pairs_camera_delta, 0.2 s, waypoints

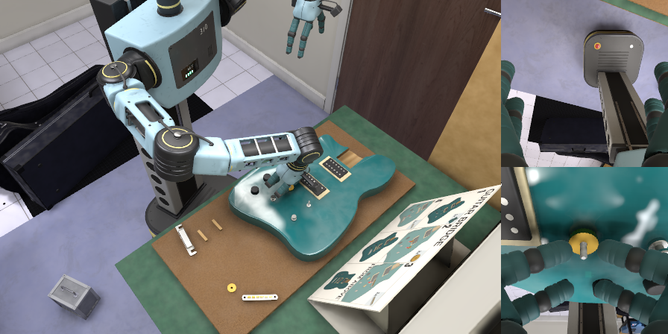R 96 47 1158, -16 44 88, -72 56 -41, 17, tips 19 -16 109, 19 17 109, -19 16 109, -19 -17 109. L 159 -368 1175, 2 61 80, -53 68 -50, 112, tips 19 66 131, 19 -66 131, -19 -66 131, -19 66 131. Base. Camera 1016, -3 -61 -80

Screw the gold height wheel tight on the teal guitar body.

R: position x=-5 y=+8 z=-6 rotation rx=-0.9 ry=-22.8 rz=-29.8 thumb thumb_x=+0 thumb_y=+0 thumb_z=+0 index index_x=+0 index_y=+0 index_z=+0 middle middle_x=+0 middle_y=+0 middle_z=-1 ring ring_x=+0 ring_y=+1 ring_z=+0 | L: position x=+0 y=+0 z=+0 | base forward=+0 left=+0 turn_left=+0.0
